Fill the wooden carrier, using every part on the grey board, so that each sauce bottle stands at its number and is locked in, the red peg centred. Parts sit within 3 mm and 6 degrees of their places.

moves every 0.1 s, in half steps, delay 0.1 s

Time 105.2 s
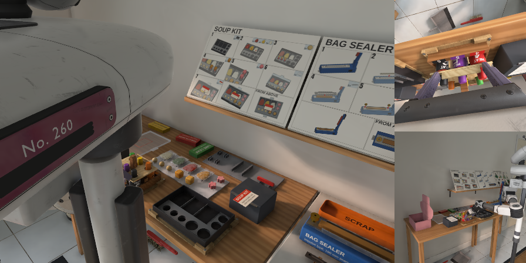C526 R437649460539580545424500565099e358594362

R504444500
R524424499500508500500
R548418499502516498500
R570428500506522494500
R584448500506528492500
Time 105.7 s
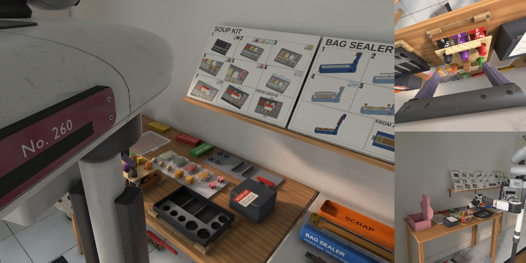C526 R446630460544579543431500572099e358585368

R588478502506532492500
R586506504506534490460
R582526502506536490460
R578538502506536490460
R576546504506534490500
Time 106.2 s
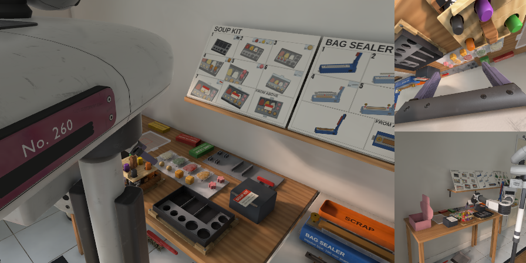C526 R469632460562572529457500590084e362593386

R576552506504534490460
R578552506502534490460
R580550504502534492467
R584546506502534492500
R590540509502534492500
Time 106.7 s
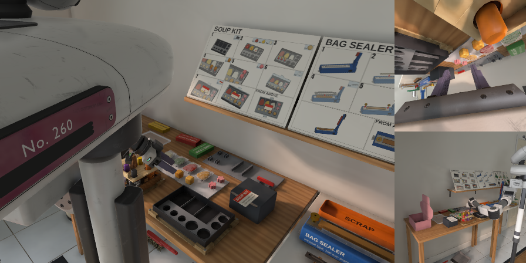C526 R490646462575566509489500599034e373608404

R596532509500534494500
R600526511500534494500
R602518513500532496500
R602512513500530496500
R602506513500530498500
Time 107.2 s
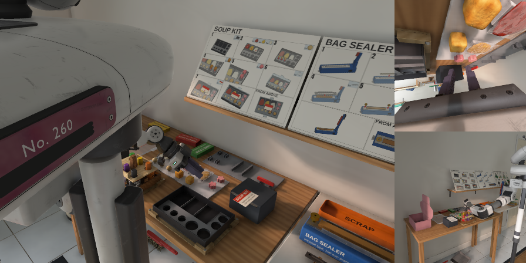C526 R517653465577562484520500598026e395616427

R602502515500528498500
R602498517500528498500
R602496517500526498500
R602496515502526500500
R602496515502526500500
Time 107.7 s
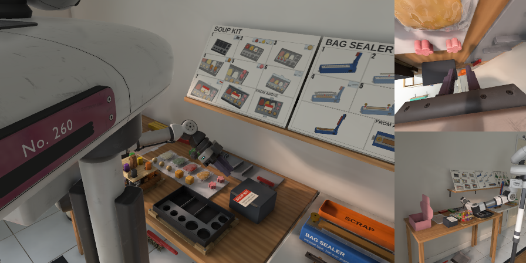C526 R545653469570561464546500589026e427615443

R602498517502526500500
R598502517500524500500
R586510514500522500500
R568514512502518500500
R538510507
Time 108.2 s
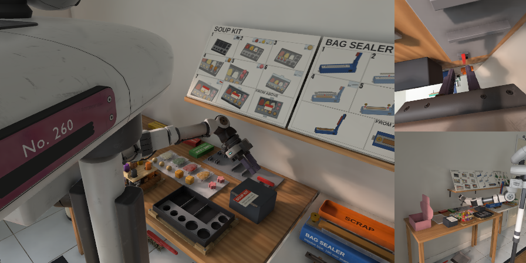C526 R569654473560562449565500576026e463609446

hold
hold
R500502502500500500500
hold
R500500500
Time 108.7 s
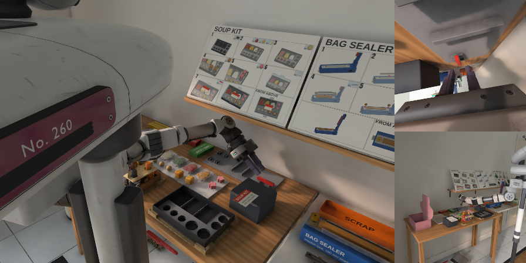C526 R570655473559562449565500576026e466609446

R498500500
R500514498
R502528496
R500528496
R500520498
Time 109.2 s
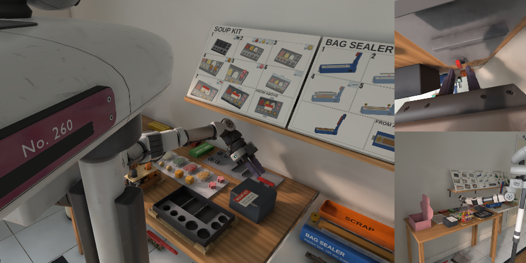C526 R570659473560562449565500576026e466611445

R500516500
R500514500
R500510500
hold
hold
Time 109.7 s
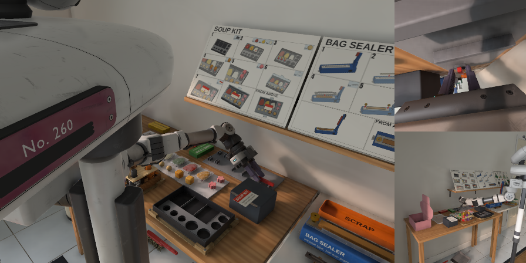C526 R570662473560562449565500576026e467612445

R500500502500500500474
hold
hold
hold
hold
hold
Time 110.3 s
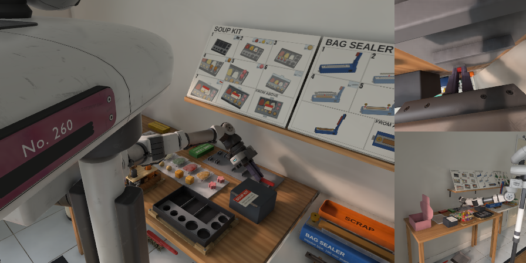C526 R570662473560562449565500576008e468612445

hold
hold
R498482500
R492464500
R462458509500500498500
R427462520498500498500
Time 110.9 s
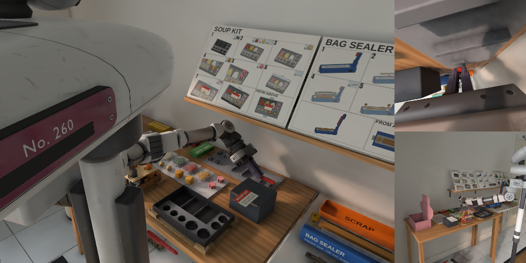C526 R569657473560562449565500576008e462610446

R405474527496500498500
R397486527
R393492527498500498500
R393490527
R393488525
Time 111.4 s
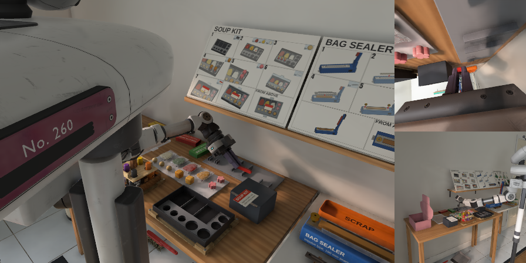C526 R542652480561560448565500576008e440612447

R395484523
R395482523500502502500
R395480523502502502500e438480490
R395478521
R393478521502500502500
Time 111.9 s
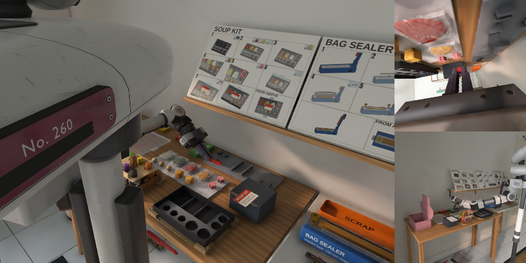C526 R514647486561560448565500576008e422609444

R395476521502500504500
R395474521502502504500
R395476519502502504500
R393478517502500502500
R394478513502500502500
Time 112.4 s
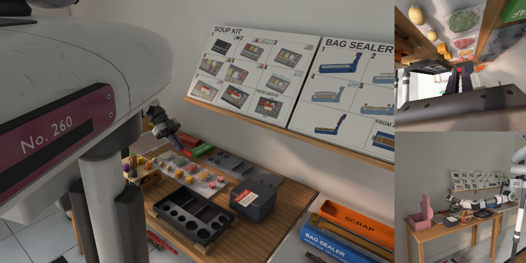C526 R485640492559563449565500576008e409604440

R394478509502500502500
R394482503
R392486497e455478477
R392492487e449470473
R395498475e443468466
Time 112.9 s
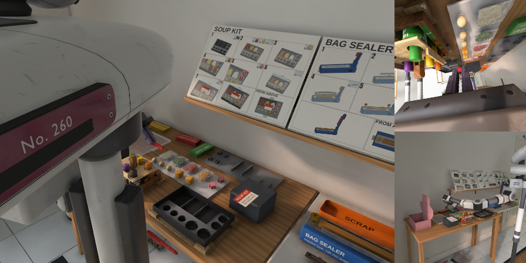C526 R456635492559564450565500576008e396598433

R399512465498502498500e445478462
R407526463e451486461
R431544470496500498500e467496469
R457554481e485510482
R480538491
